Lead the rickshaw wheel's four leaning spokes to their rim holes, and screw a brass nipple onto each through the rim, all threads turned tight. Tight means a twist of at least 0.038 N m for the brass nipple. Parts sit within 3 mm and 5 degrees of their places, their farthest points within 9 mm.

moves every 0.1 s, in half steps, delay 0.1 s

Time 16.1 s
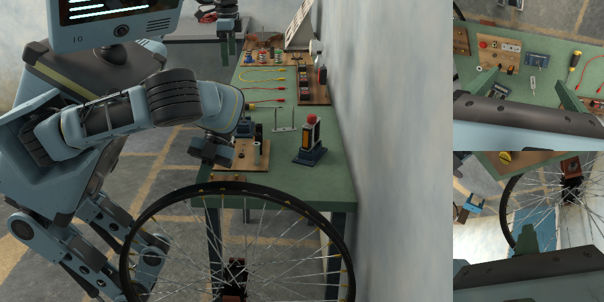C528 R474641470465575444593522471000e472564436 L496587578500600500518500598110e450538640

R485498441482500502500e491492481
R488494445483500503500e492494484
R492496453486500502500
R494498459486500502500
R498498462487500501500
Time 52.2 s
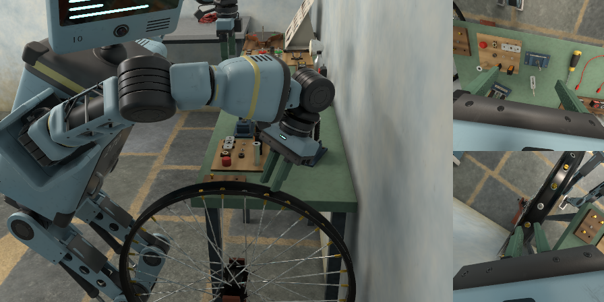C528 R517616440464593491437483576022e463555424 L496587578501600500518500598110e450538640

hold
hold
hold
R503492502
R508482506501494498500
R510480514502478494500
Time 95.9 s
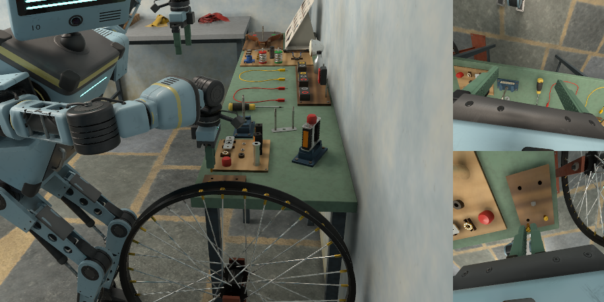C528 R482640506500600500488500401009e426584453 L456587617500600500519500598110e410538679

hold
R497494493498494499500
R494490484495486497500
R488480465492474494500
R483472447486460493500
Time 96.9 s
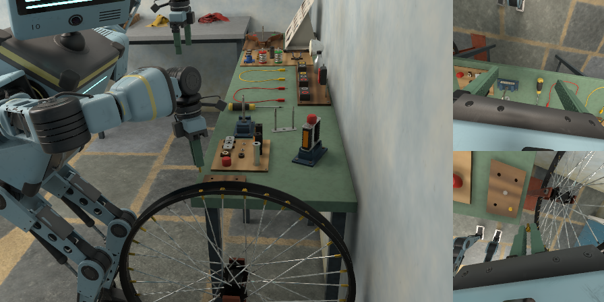C528 R475627485515597482543477413009e412576439 L456587617500600500519500598110e410538679

R469442398460424501500
R470456403468428500500e408498446
R472470410480434498500e400510448
R478486424491440496500
R483500437498450496500
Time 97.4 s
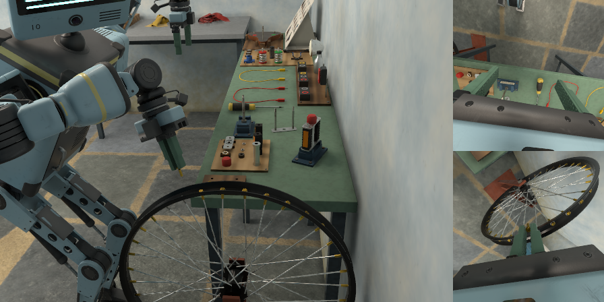C528 R467614458535589470585456469009e389574424 L456587617500600500519500598110e410538679

R493512454501464496500
R502520470501476496500
R507524483500488497500
R508522491
R507512497
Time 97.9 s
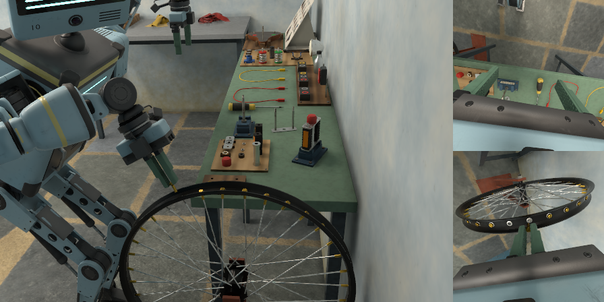C528 R465617446546587481588453497009e374581418 L456587617500600500519500598110e410538679

hold
hold
hold
R505502503
R509502504500498500500
R506504502
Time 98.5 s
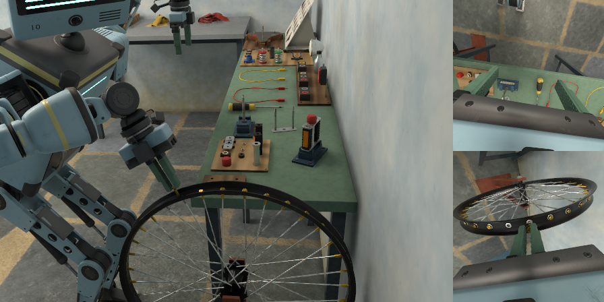C528 R467619446546587481588453497009e375582418 L456587617500600500519500598110e410538679

R504504498
R502504497
R501504496
R500504497
R501504498
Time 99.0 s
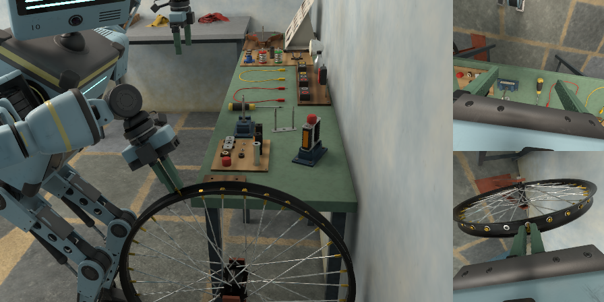C528 R468620446546587481588453498009e375582419 L456587617500600500519500598110e410538679

R503506500
R506506499
R503504500
hold
hold
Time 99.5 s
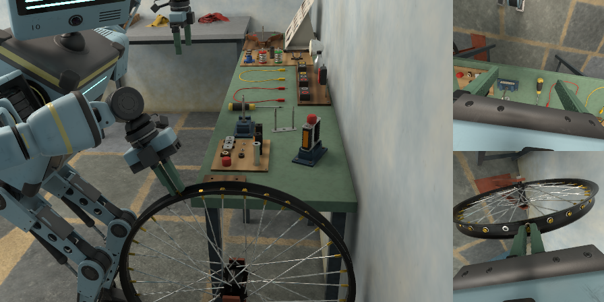C528 R468621446546587481588453497009e376582419 L456587617500600500519500598110e410538679

hold
R503506500
R506510499
R507514497
R507512497500500500510
R504508498500500500506
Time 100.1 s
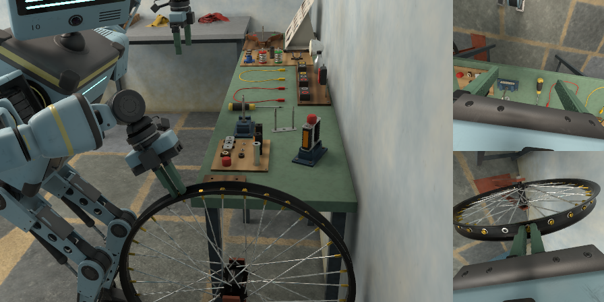C528 R469623445546587481588453497009e376583419 L456587617500600500519500598110e410538679

hold
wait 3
R500500500
R495492504
R491482506500500500484
R493484503
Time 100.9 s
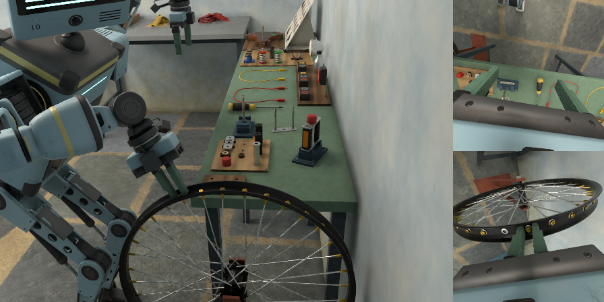C528 R469623445546587481588453497015e376583419 L456587617500600500519500598110e410538679

hold
hold
R500500500498494503500
R500500500482462512500e503490502
R500500500466428520500
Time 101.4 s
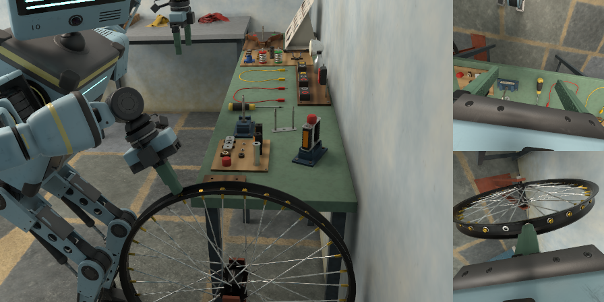C528 R468621446545587481589454499000e376582419 L456587617500600500519500598110e410538679

R498500499460412526500
R498502499459408527500
R498502499459406527500e511486505
R498500499462404527500
R499498502463404528500
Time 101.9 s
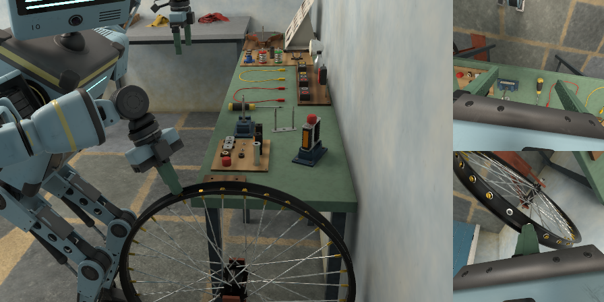C528 R468622445539590482565486574000e378580419 L456587617500600500519500598110e410538679

R499500502466404528500
R498502499467404526500
R500502497471410524500e509492504
R502510497481444516500
R504516498495486504500
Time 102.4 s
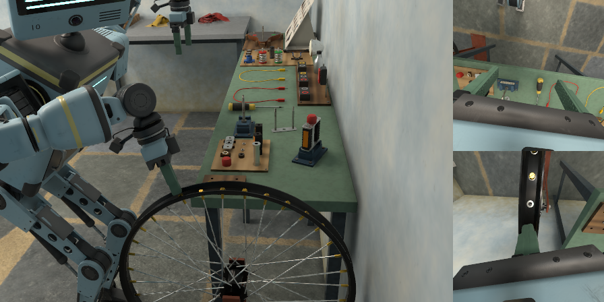C528 R468622445531594484483522596000e381578421 L456587617500600500519500598110e410538679

R504512498513540492500
R502508497526586487500
R502508497533606484500
R502508497534610482500e502498501
R502508497533610481500
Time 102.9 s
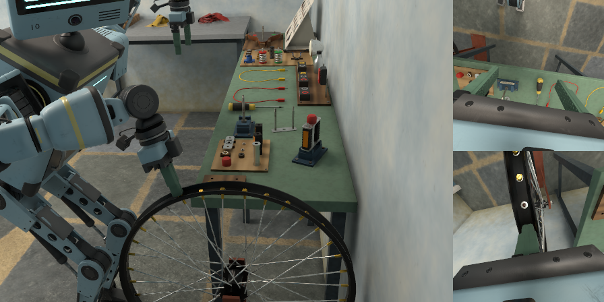C528 R468623445530594484525509597000e382579421 L456587618501600500519500598110e410538679

R502508494533610481500
R502508494535610481500
R503508495534610482500e500500500
R503508495534610482500
R503508495533612481500
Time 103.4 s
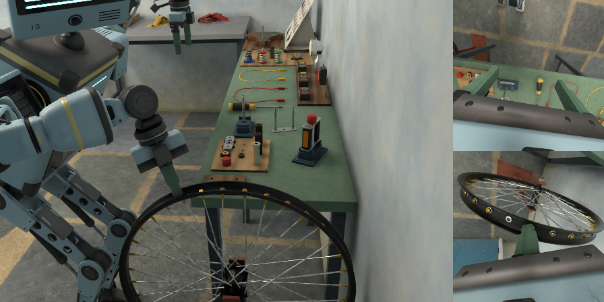C528 R468623445530594484592475530000e382579421 L456587618501600500519500598110e410538679

R502508494533612481500
R500508493534612482500
R500508493534610482500e500502500
R502508494534610482500e500500500
R502508494533612481500e500500500
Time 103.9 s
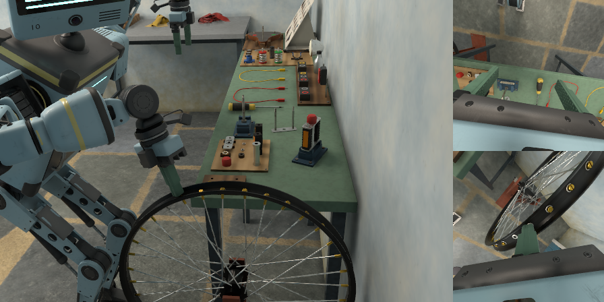C528 R468623445530594484565467432000e382580421 L456587618501600500519500598110e410538679

R503508495533610481500e500500500
R503508495534610482500
R502508494534612482500
R502508494533612481500
R500508493533612481500
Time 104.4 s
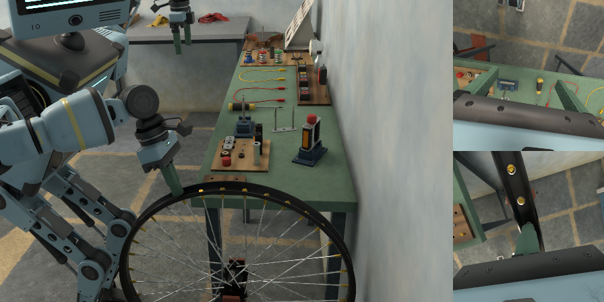C528 R468623446530594484471493405000e382580421 L456587618501600500519500598110e410538679

R499508494534610482500e500502500
R501508496534610482500e502498501
R502508497534610482500e500500500
R502508497534610482500
R501508496534610482500
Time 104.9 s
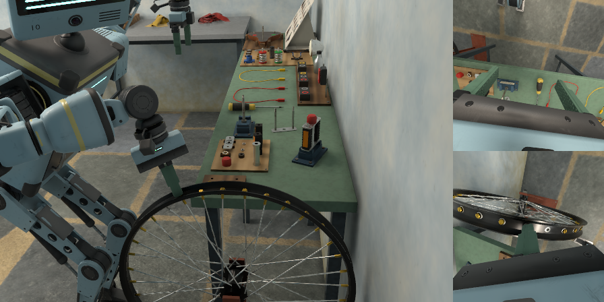C528 R468623445531594484407527476000e382581420 L456587618501600500519500598110e410538679

R501508496534610482500
R500508493533610484500
R500508493522578489500e502496501
R501508496511536495500e502496501
hold
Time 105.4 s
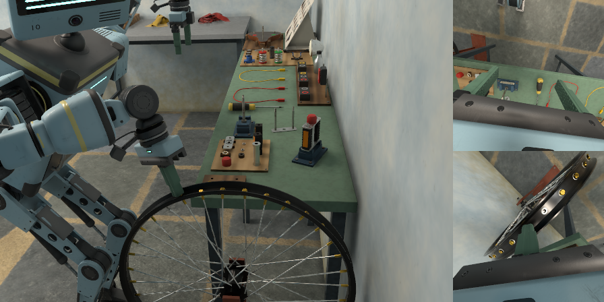C528 R468623445531594484432534565000e382582420 L456587618501600500519500598110e410538679

hold
R499500497
R497492498496494502500
R496492499485456507500
R499494502475416514500
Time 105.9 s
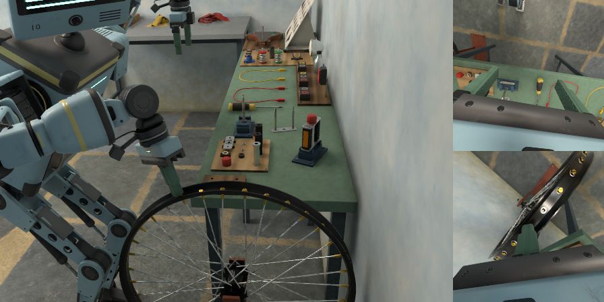C528 R468622445530594483434533567000e382582420 L456587617500600500519500598110e410538679

R500500500469398517500e502496501
R500500500467394519500
R500500500467392519500
R500502500466392518500e497494500
R500500500466392518500
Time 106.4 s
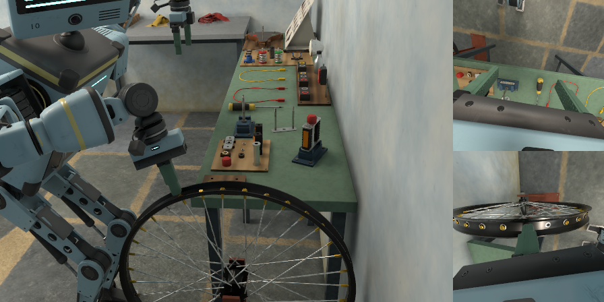C528 R468622445530594484406526480000e382581420 L456587617500600500519500598110e410538679

R500498500467392519500
R500498500467392519500
R500502500466392518500
R500500500466392518500e497492500
R500500500467392519500
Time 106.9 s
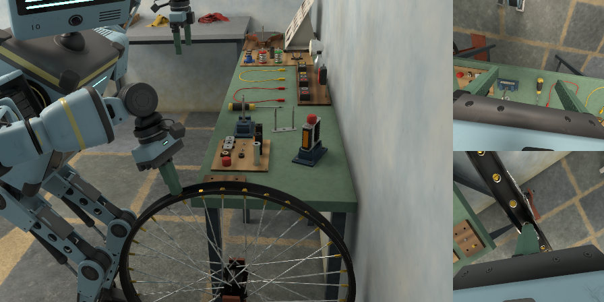C528 R468622445530594484468494406000e382581420 L456587617500600500519500598110e410538679

R500500500467392519500
R500502500467394519500
R500500500466394518500e502498501
R500498500466392518500
R500498500467392519500e496494499
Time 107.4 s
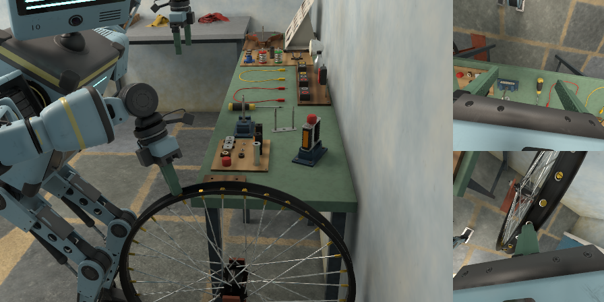C528 R468622445530594484555469422000e382580421 L456587617500600500519500598110e410538679

R500502500467394519500
R500500500467394519500
R500500500467392519500
R500500500467392519500e497492500
R500500500467392519500
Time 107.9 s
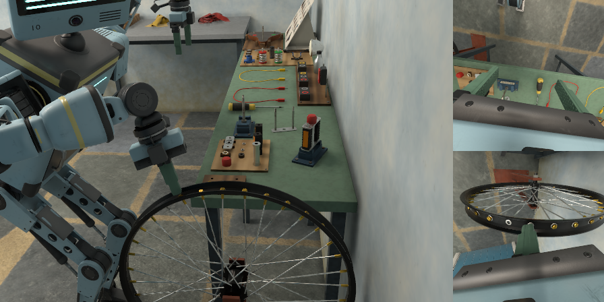C528 R468622445530594484593475526000e382580421 L456587617500600500519500598110e410538679

R500498500466392518500
R500502500466392518500
R500502500467394519500e502496501
R500500500467392519500
R500498500467394519500
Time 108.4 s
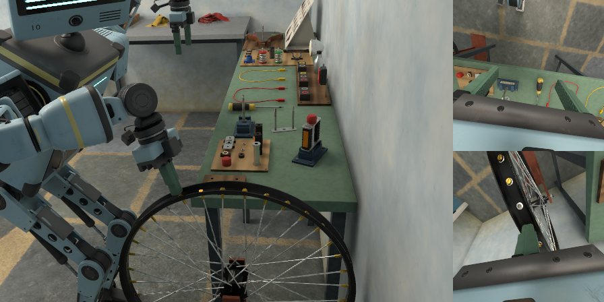C528 R468622445530594484528508596000e382579421 L456587617500600500519500598110e410538679

R501508498476424513500
R507516497
R505514496508526496500e502498501
R504508498522574489500e502496501
R504508498530602485500e500500500
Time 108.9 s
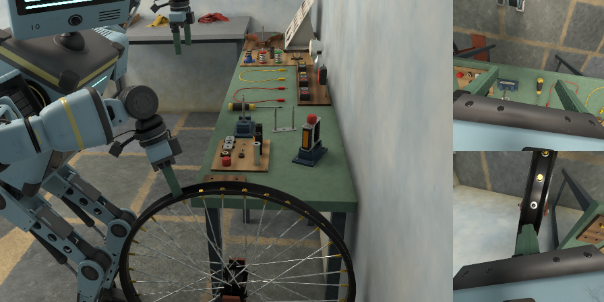C528 R468623445531594484482522596000e382579421 L456587618501600500519500598110e410538679

R502508497533610481500
R502508494534612482500
R502508494534610482500
R502510494534610482500
R502510497534612482500e498500499
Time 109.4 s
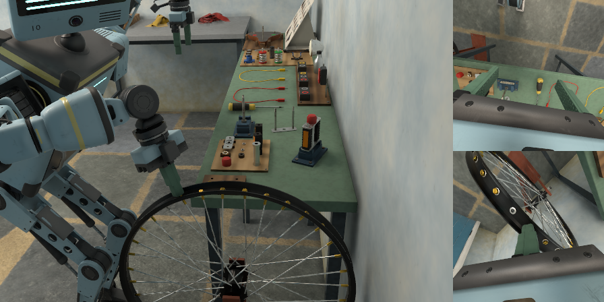C528 R468623445530594484570489570000e382579421 L456587618501600500519500598110e410539679

R502508497534612482500e500498500
R503508495533610481500e498502499
R503508495533612481500e498502499
R502508494534612482500
R500508493534610482500
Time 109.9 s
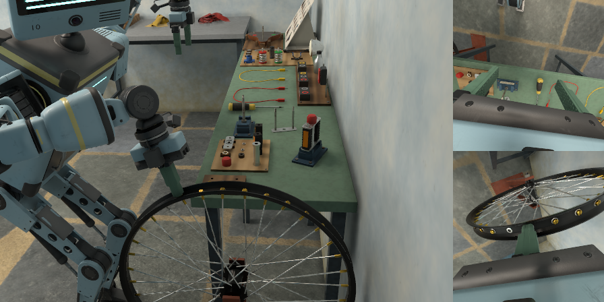C528 R468623446531594484590466473000e382579421 L456587618500600500519500598110e410538679

R502508494534610482500
R503508495534612482500
R503508495533612481500e500500500
R503508495533612481500e502496501
R503508495534610482500
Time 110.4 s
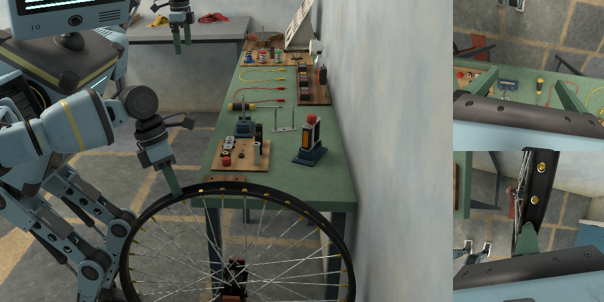C528 R468623445531594484517478404000e382581420 L456587618501600500519500598110e410538679

R503508495534610482500
R502508494534610482500
R501508496533612484500
R501508496533610484500e500500500
R502508497534610482500e500498500
